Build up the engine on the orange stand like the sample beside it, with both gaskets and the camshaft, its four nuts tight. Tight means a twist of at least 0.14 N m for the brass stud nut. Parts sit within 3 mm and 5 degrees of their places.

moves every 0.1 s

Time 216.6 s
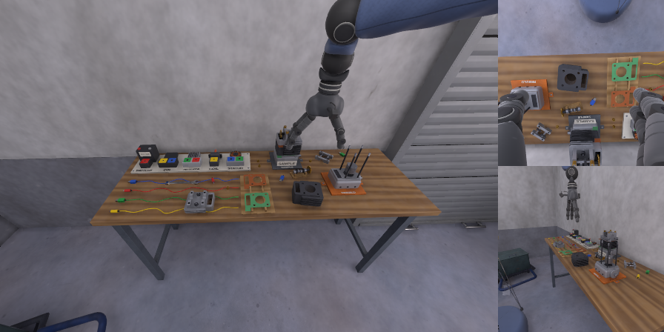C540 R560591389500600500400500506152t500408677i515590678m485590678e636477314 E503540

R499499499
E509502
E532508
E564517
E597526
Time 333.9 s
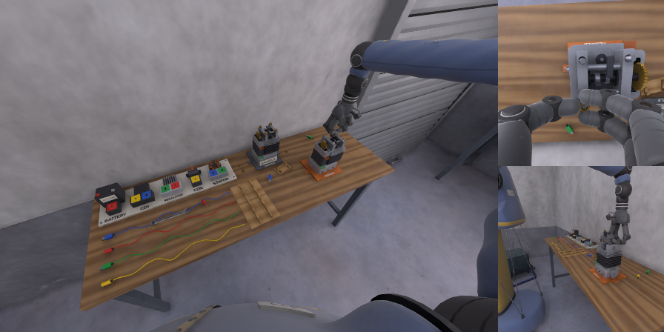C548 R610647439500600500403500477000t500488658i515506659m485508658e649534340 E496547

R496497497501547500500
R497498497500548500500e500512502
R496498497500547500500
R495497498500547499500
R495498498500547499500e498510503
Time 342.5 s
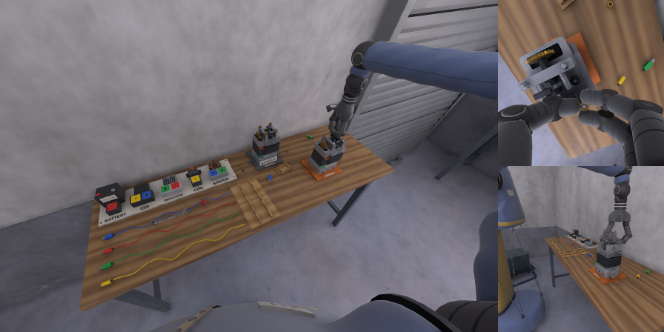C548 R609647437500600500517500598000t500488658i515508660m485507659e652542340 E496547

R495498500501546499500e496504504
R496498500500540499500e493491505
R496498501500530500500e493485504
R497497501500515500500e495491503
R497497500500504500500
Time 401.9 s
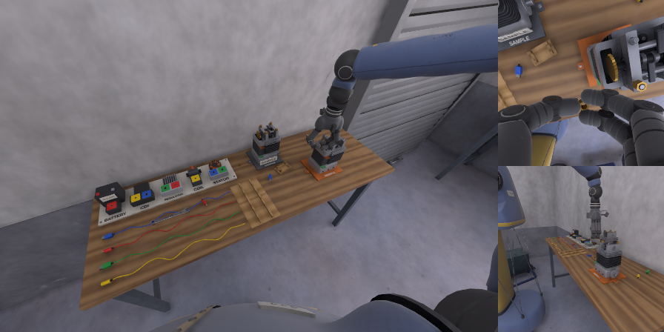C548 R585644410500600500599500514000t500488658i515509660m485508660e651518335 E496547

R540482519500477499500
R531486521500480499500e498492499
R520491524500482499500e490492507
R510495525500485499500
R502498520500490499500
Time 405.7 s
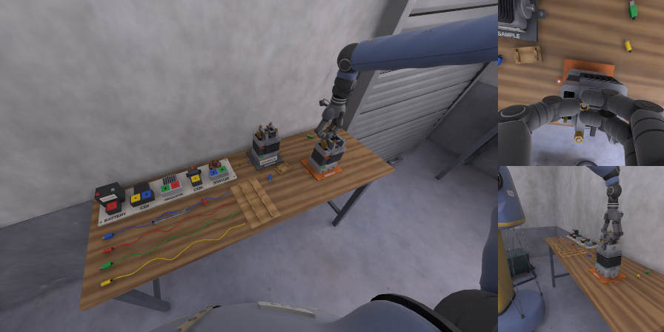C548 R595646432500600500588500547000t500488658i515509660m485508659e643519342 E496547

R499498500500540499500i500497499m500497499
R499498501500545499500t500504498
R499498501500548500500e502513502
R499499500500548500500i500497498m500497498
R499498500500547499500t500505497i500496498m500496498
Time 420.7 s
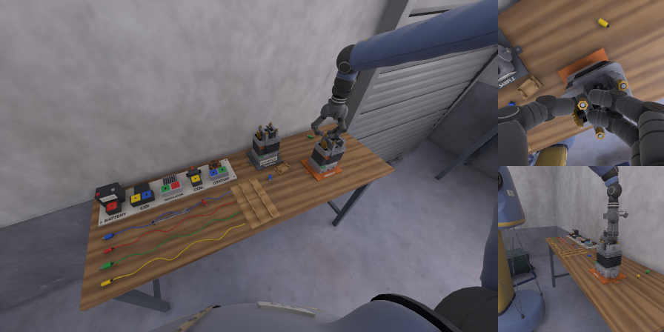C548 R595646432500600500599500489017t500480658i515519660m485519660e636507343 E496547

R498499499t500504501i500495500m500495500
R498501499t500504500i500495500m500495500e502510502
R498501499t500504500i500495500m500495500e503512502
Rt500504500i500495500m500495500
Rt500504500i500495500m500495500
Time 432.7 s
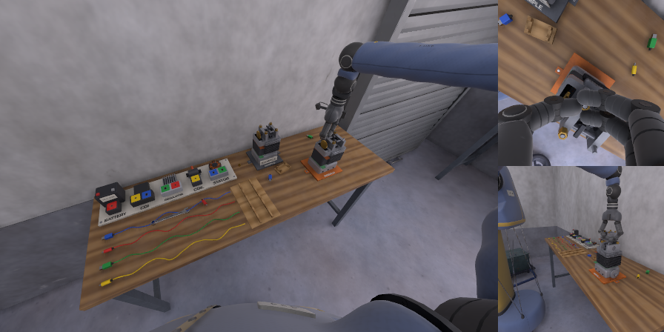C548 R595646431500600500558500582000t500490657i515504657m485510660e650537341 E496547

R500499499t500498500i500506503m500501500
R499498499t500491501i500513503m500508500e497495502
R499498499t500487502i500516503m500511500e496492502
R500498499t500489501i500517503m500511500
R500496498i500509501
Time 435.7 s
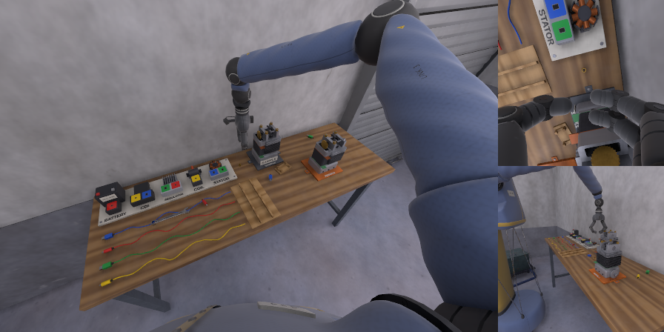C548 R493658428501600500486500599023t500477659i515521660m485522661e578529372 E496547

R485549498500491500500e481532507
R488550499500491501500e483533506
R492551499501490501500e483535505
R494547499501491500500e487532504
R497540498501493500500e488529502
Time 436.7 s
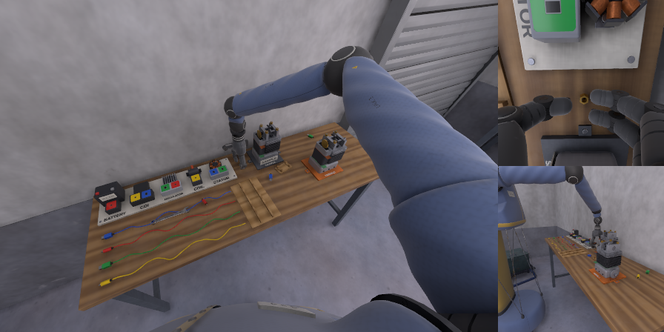C548 R488691428501600500466500594023t500477659i515521660m485522661e567550375 E496547

R499499499
hold
hold
R499501499
R498503500500500501500
R498504500
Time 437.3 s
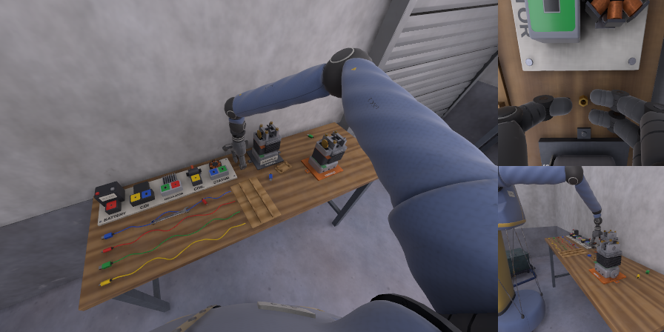C548 R487693428500600500465500594023t500477659i515521660m485522661e566551376 E496547

R499504500
R499504499
R500504499501500500500
R500504499
R500504499
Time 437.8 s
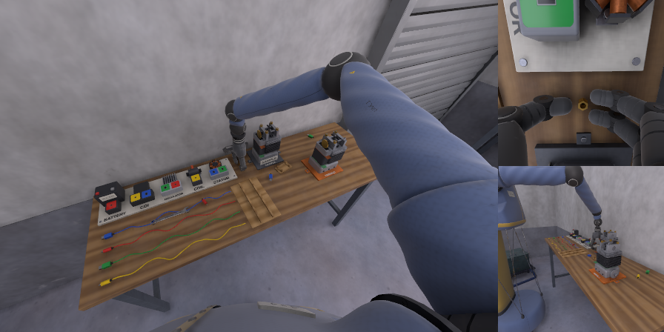C548 R487696428499600501465499594023t500477659i515521660m485522661e566553376 E496547

R499505499
R499504499
R499498499
Ri500501500
hold
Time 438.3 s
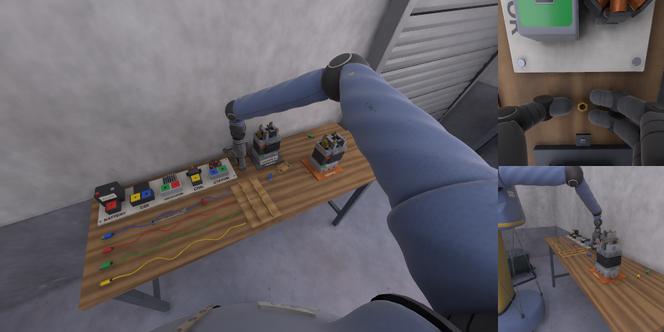C548 R487696428499600501465499594023t500477659i515521660m485522660e566554376 E496547

hold
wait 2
Rt500505500i500495500m500495500
hold
Rt500505500i500495500m500494500
Rt500504500i500495500m500494500
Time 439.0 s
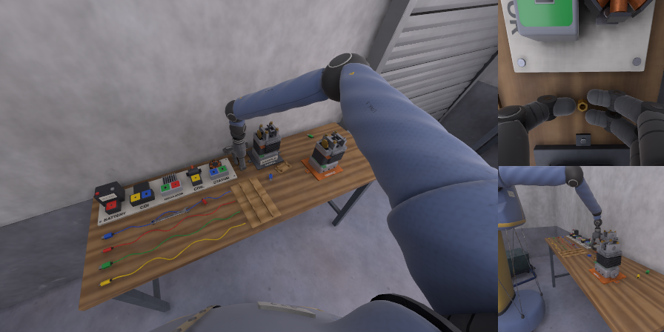C548 R487696428499600501465499594014t500481659i515517660m485517660e566554376 E496547

Ri500495500m500495500
Rt500503500i500495500m500495500
Rt500504500i500495500m500495500
Rt500504500i500495500m500495500
Rt500504500i500495500m500495500
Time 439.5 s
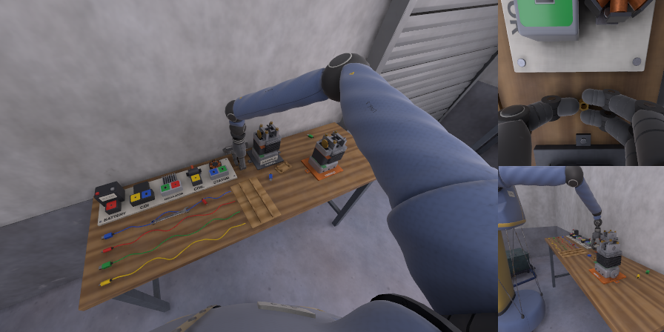C548 R487696428499600501465499594001t500486659i515510660m485510661e566554376 E496547

Rt500500499i500499500m500499500
Rt500501498i500499499m500499498
Rt500502498m500498498
hold
Rt500503499i500498499
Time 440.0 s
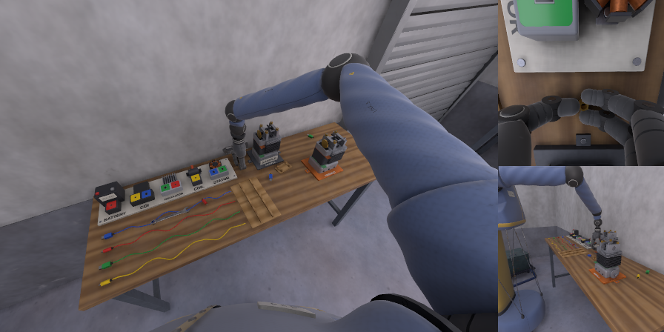C548 R487696428499600501465499594000t500487658i515509660m485509660e566554376 E496547

hold
hold
hold
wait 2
R500491499500498500500
R500482499500495500500
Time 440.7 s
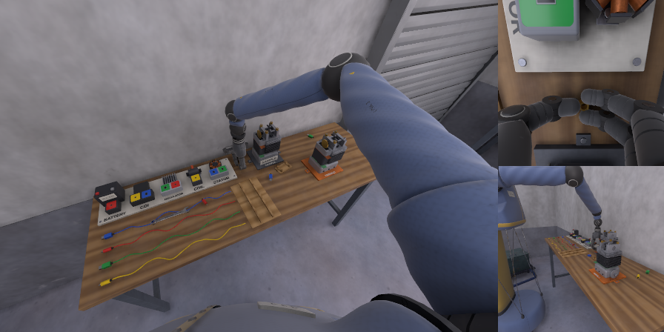C548 R488695428499600501464499593000t500487658i515509660m485509660e567553375 E496547

R500471499500485500500
R501462498500475500500e497468499
R503453499500466500500e498456497
R505447499499461500500e500455495
R509449498499461499500e510467494
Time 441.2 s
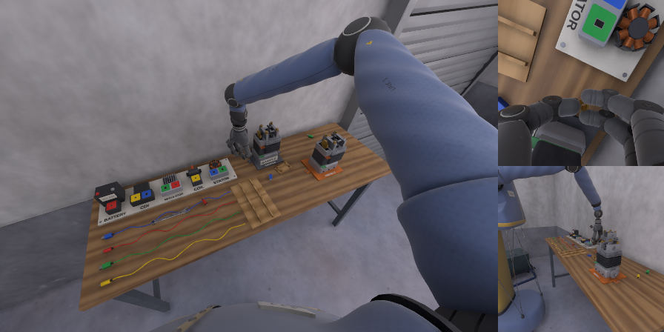C548 R489674428499600500423499564000t500487658i515509660m485509660e569533374 E496547

R513451499500462500500
R516455498499463500500
R519454497499463499500e516471491
R522456497499463499500e519474490
R526459498499463500500e520471488
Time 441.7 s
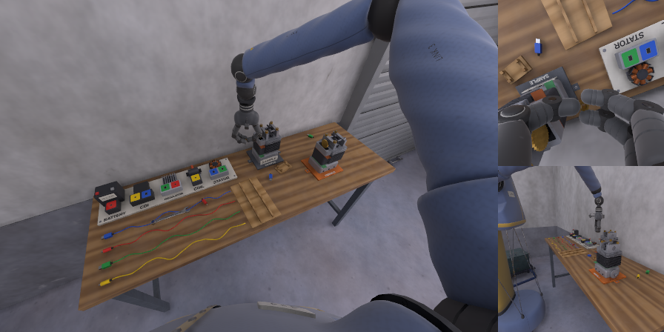C548 R499648427499600500400499497000t500487658i515509660m485509660e580513368 E496547

R529463497499464500500e524478489
R533466496500464499500e526480488
R537469496500463499500e524475485
R539471496499461500500e521472483
R542474496499460500500e522472481
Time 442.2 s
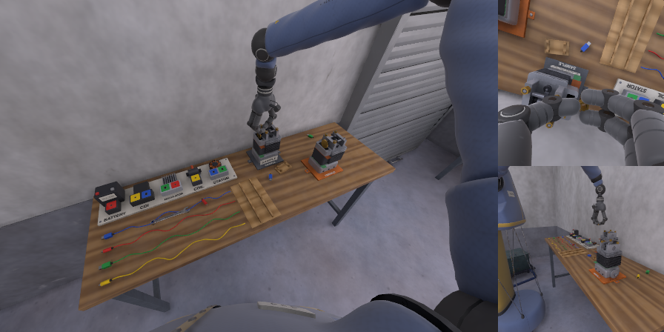C548 R518631426499600500427500432000t500487658i515509660m485509660e594498359 E496547

R546477495500460500500
R549481495500460499500
R551484495500459499500e522479480
R552488495500457500500i500497498e521480479
R551491495500458500500e520483480
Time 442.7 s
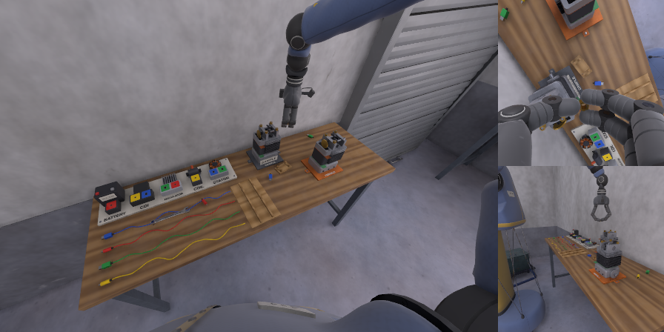C548 R546622424500600500497500400000t500487658i515509660m485509660e609484347 E496547

R551494494500459499500e520488483
R548497495500462499500e525499487
R548500495500463500500e532509488
R548503495500462500500e535515489
R546504495500462499500e535518490
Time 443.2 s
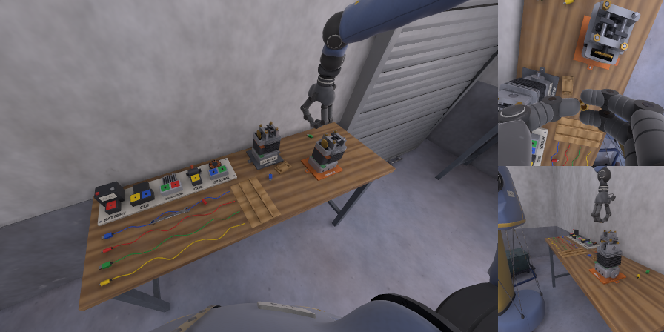C548 R574622422499600500566500424000t500487658i515509659m485509660e626483337 E496547

R545506495500463499500e533519490
R545508495500463500500e531520489
R545509495500463500500e530521489
R545511495500463499500e529523490
R544514495500462499500e527524491
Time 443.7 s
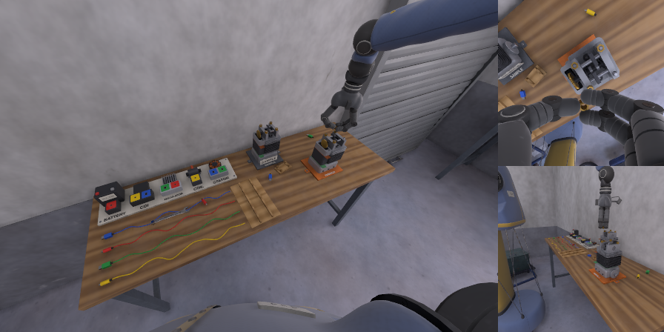C548 R599627420500600500599500485000t500487658i515509659m485509660e643493330 E496547

R541517495500464500500e526528492
R534519496500468500500e527534494
R526519496500474499500e523536496
R514515498500482499500e515530499
R505509498500490499500e509522501
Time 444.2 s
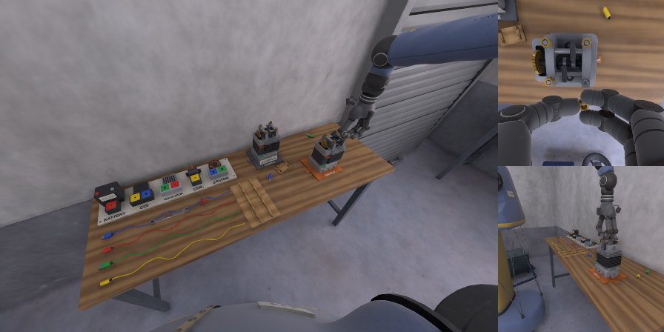C548 R616638419500600500592500539000t500487658i515509659m485509660e656508325 E496547

R500502499e503511502
R499499499500499500500e500504502
hold
hold
R499499499
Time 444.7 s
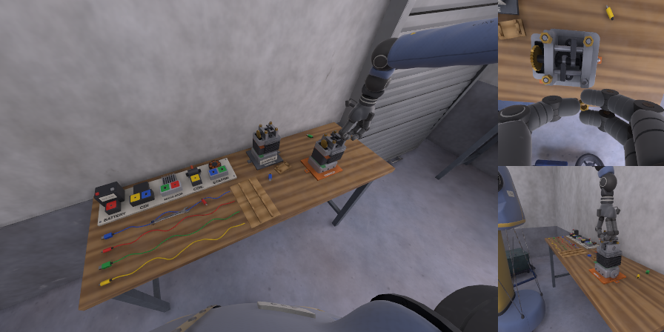C548 R617639419500600500591500543000t500487658i515509659m485509660e658511325 E496547

R498499502
R497500504e499509505
R496500504e500512505
R496500503e500511505
R496499504501500500500e499508505
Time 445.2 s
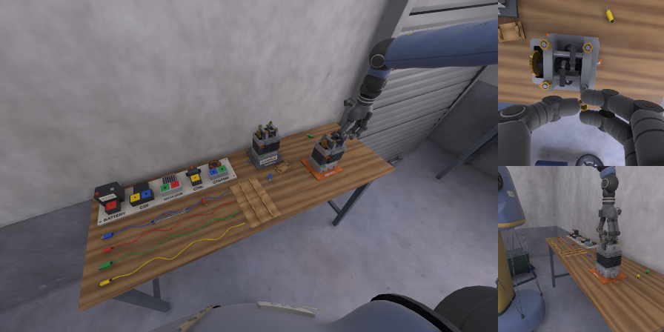C548 R616640421500600500591500542000t500487658i515509659m485509660e657514327 E496547

R497500503e498507505
R498501503
R497501503
R497501503
R497501503
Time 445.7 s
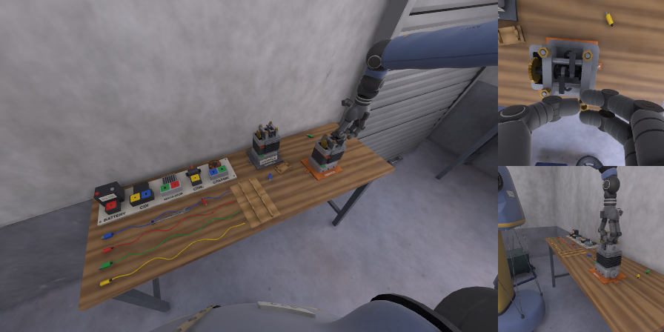C548 R615641423500600500591500542000t500487658i515509659m485509660e656515329 E496547

R497501503
R497502502
R498503500
R499504499e500510504
R499504499e501511503
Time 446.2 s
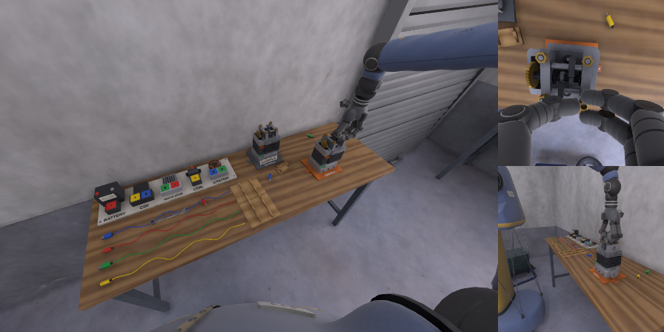C548 R614643425500600500591500542000t500487658i515509659m485509660e655517330 E496547

R499503499e501509503
R499501498
R499499499i500499500m500497499
hold
hold
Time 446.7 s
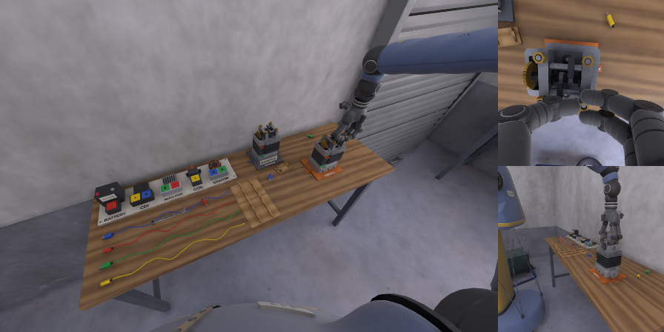C548 R614645425500600500591500542000t500487658i515508659m485508660e656519331 E496547

R499499500500515500500t500503499
R499499500500530500500t500504498i500498499m500497498
R499499500500540499500m500496498
R499499501501546499500i500497499
R499499501501547500500t500504498e501511502
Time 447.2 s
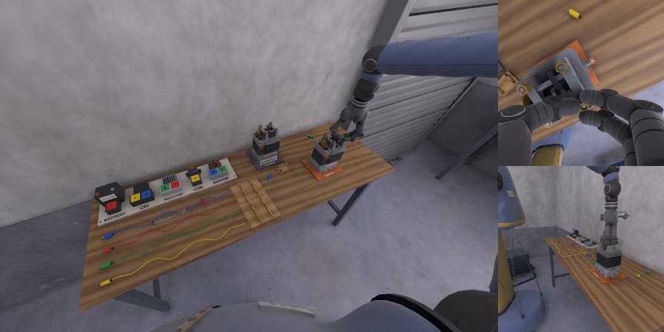C548 R614645425500600501597500477000t500488658i515508659m485508659e657524331 E496547

R499499500500547500500
R500498500500547500500
R500499500500548500500
R500499500500548500500e500511503
R500499500500548499500
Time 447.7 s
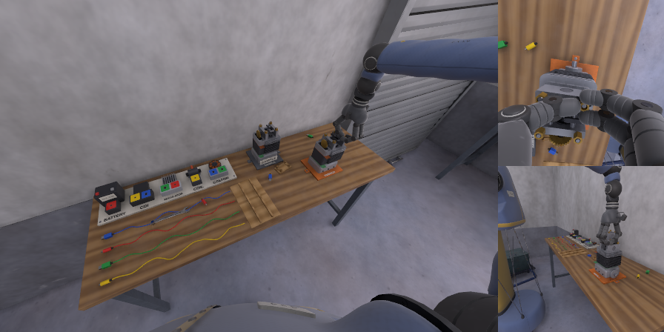C548 R615645426500600500541500409000t500488658i515507659m485508659e659528331 E496547

R500498500500548499500
R501499499500547500500e501509501
R500499499501548500500
R500498498501548500500
R500499498500548500500
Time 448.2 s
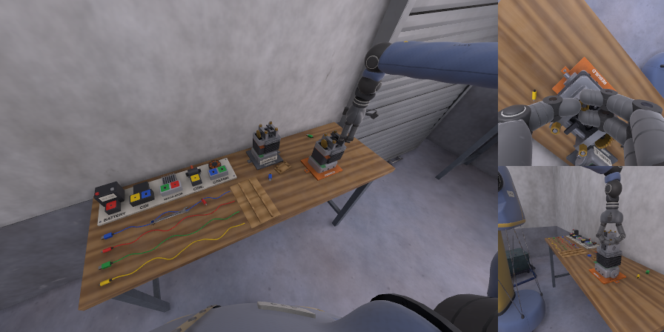C548 R616645426500600501461501408000t500488658i515507659m485508659e660533330 E496547

R500499498500548500500e499509503
R500499498500548499500
R499498497500548500500
R499499497500548500500
R499499497500548500500e500506501
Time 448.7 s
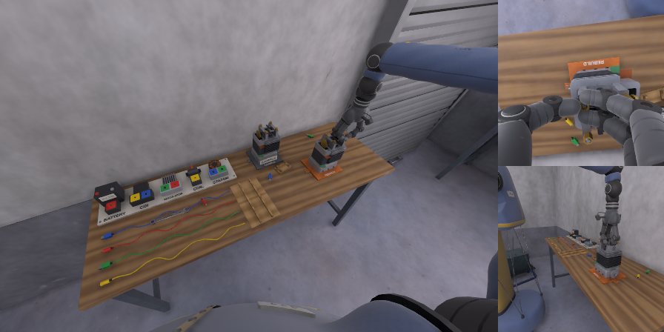C548 R616645425500600500403500475000t500488658i515507659m485507659e662538329 E496547

R499498497500548500500
R498498498500547499500
R498499498500547499500
R498499498500546500500
R498498498500546500500e500506501
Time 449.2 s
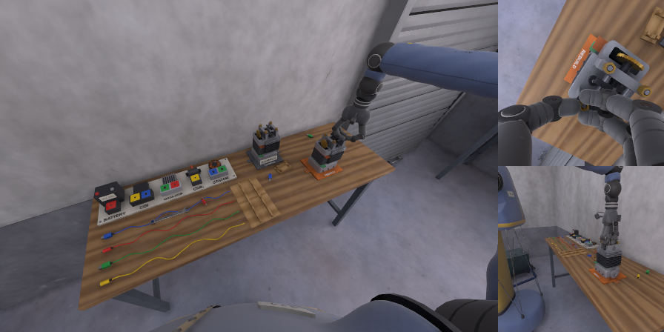C548 R616645424500600500426500567000t500488658i515507659m485507659e663541329 E496547

R497499498501546500500
R497499499501546500500
R497498499500546500500e498508503
R497498499500546500500
R497499499500546500500e498504502
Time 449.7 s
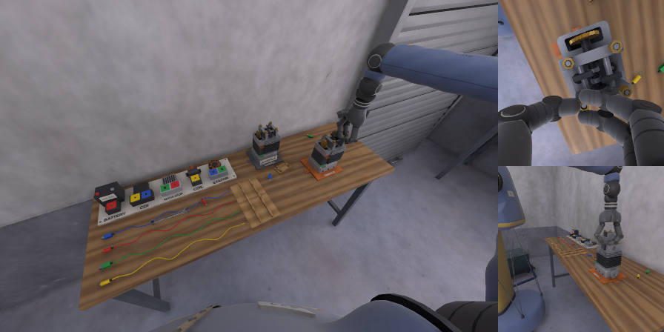C548 R615645424500600500497500600000t500488658i515507659m485507659e664545328 E496547

R497499500500546500500
R497498500500542499500e496494504
R497498500500537499500e494481505
R498498500500523500500e495484503
hold
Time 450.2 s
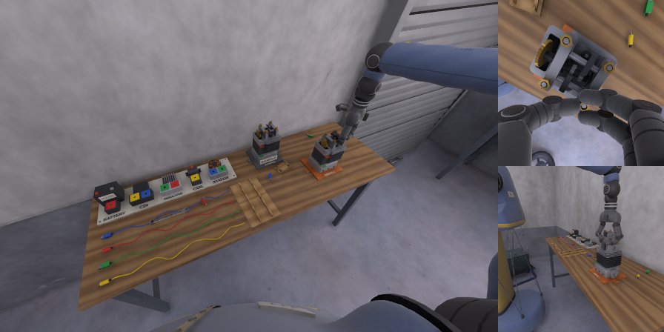C548 R615644424500600500563500578000t500488658i515507659m485507659e662538329 E496547

hold
hold
hold
R499497500t500502499i500501500m500500499e497495502
R499496500t500497500i500506501m500506501
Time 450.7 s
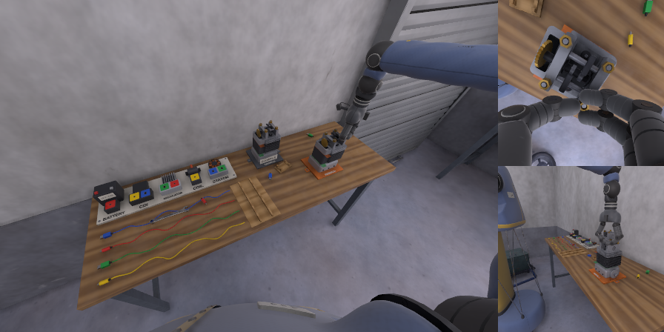C548 R615643424500600500563500578000t500488658i515507659m485507659e662536329 E496547

R500495501500498500500t500492501i500511501m500511501
R500495501500486500500t500492501i500511501m500511501
R500496499500472500500t500493500m500509500
R500497498500461500500t500497500m500504500e498494502
R500496498500455500500m500501500
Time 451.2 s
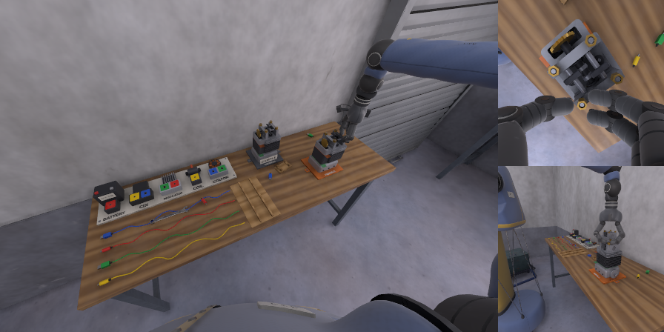C548 R615643425500600500521500598018t500479659i515519660m485519660e661534329 E496547

R500496499500452500500t500501500
R500498499500451500500e496494502
R500498499500452500500
R500498499500452500500
R500498500500452500500e495493504
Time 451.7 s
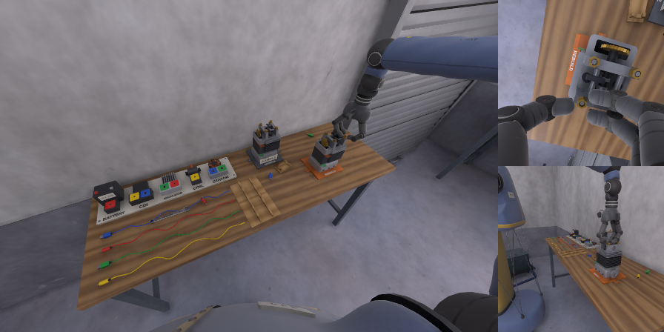C548 R616641425500600500435500576017t500480659i515519660m485519660e661529329 E496547

R500499499500452500500
R499497500500451500500
R499498499500452500500e494492504
R499498500500452500500
R499498500500452500500
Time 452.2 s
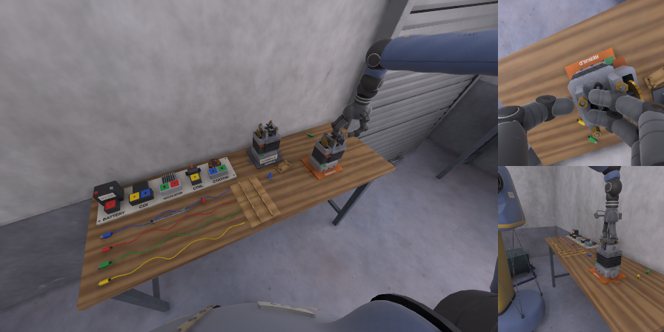C548 R616641425500600500400500502017t500480659i515519660m485519660e658524329 E496547

R499498500500452500500e494492505
R499498500500452500500
R498498500500452500500
R499499498500452500500e493491503
R498498499500452500500
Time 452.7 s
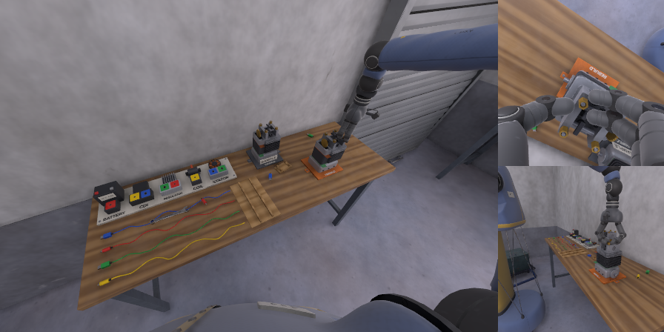C548 R616642425500600500445500416017t500480659i515519660m485519660e656518331 E496547

R497497499500452500500
R497498499500452500500e493490504
R499498499500453500500
R498498499500452500500
R498498498500451500500e492490503
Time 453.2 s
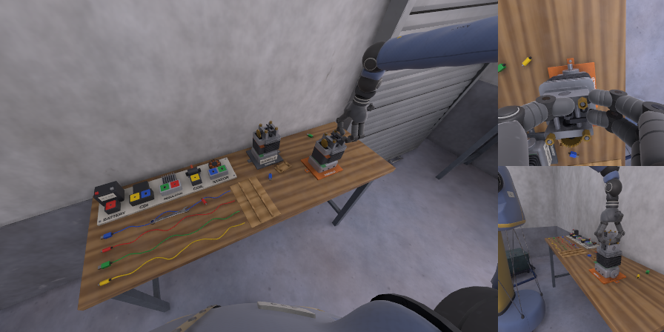C548 R615643426501600500525500403017t500480659i515519660m485519660e652513332 E496547

R498498499500450501500
R499499498500450500500e490489503
R499499498500450500500
R498499498500456500500e499503502
R498499498500464501500e509517500
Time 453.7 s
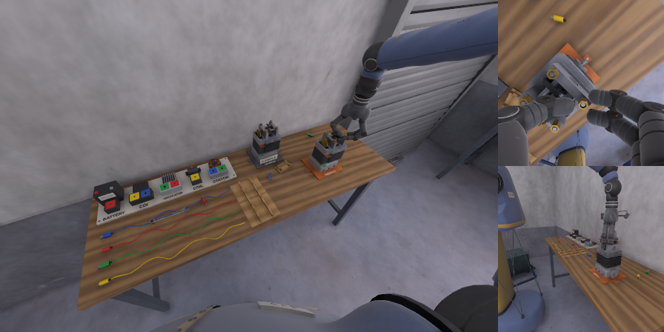C548 R615642425501600500595500468017t500480659i515519660m485519660e649506332 E496547

R500500498500480500500
R500499499500493500500e503509502
hold
hold
R497500498t500503500i500496500m500497500
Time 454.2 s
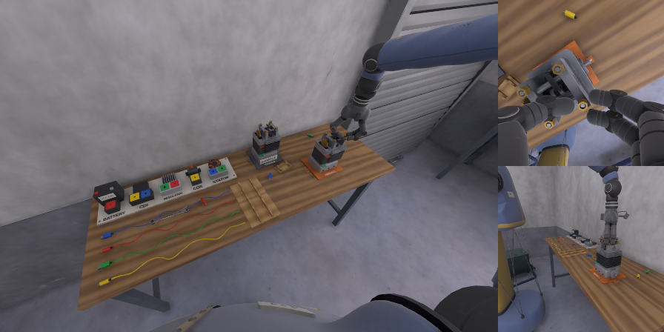C548 R615643425500600500598500480017t500480659i515519660m485519660e651510331 E496547

R497502498t500505500i500495500m500495500e502511503
Ri500495500m500495500e502512502
R499500499t500504500i500495500m500495500
Rt500503500i500495500m500495500
R498498499500502500500t500503500i500495500m500495500
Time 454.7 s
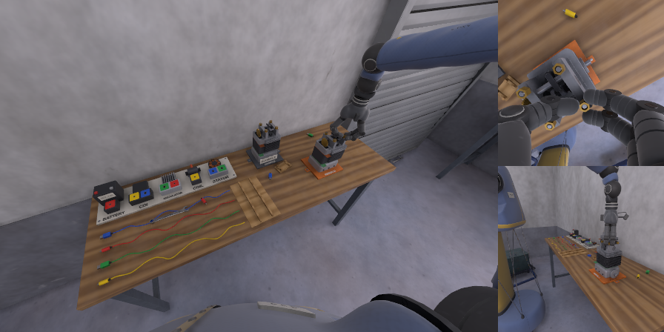C548 R614643425500600500598500479004t500486659i515512660m485512660e652512331 E496547

R499498499500514500500t500504500i500495500m500495500
R500498499501528500500t500504500i500495500m500500499
R500499500501540499500t500500499i500499499m500499499
R500499500500546500500t500501498i500498498m500498498e502513504
R500499500500549500500t500503497i500497497m500496498
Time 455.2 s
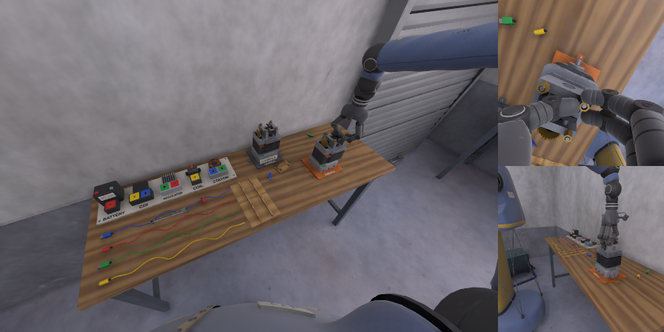C548 R614644426500600500564500423000t500487659i515509660m485510660e654517331 E496547

R500498500500550500500t500504497m500495498
R500498499500549500500
R500498499501548500500t500504498i500497498e503511501
R500498498501548499500
R500497498500547500500t500504498
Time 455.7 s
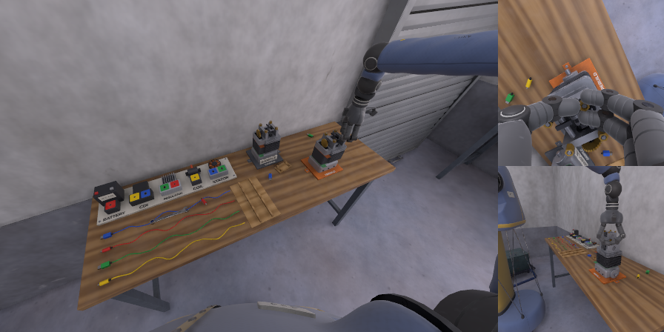C548 R615644426501600501485501401000t500488658i515508659m485507659e657523330 E496547

R500498498500547500500i500497499
R500498497500548500500e502511501
R500498497500548500500
R499498497500547500500
R499498497500547499500e502510501
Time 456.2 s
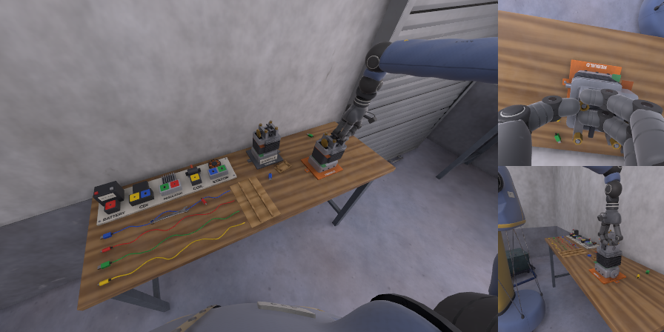C548 R616644425500600500409500459000t500487658i515508660m485507659e660529329 E496547

R499498497500548499500
R498498497501548500500
R497498497501547500500e502509499
R497498497500547500500
R497497497500547500500
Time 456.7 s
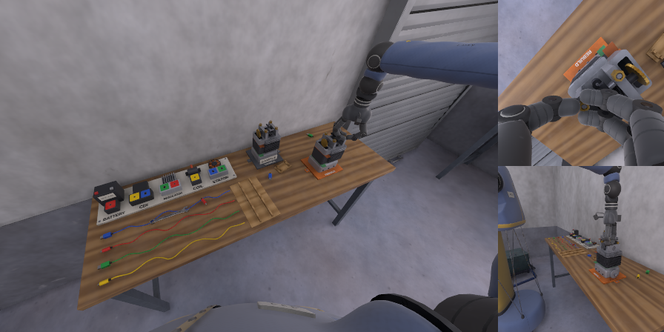C548 R616644425500600500408500539000t500487658i515508660m485507659e661533329 E496547

R496498497500547500500e500508501
R496498497500547500500e499507502
R496497498500548499500e500508502
R496498499500548499500e499509503
R496498499501547500500e499508502
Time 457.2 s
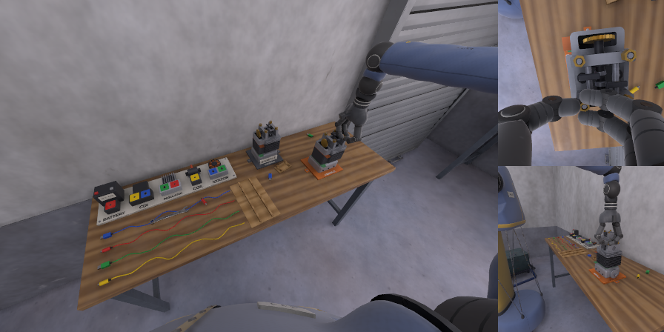C548 R615644424501600500484500599000t500488658i515507659m485507659e662537328 E496547

R496498499501548500500e500509502
R496497500500547500500e498507503
R496498500500542500500e495495504
R497498500500534500500e494484504
R498497501500520500500
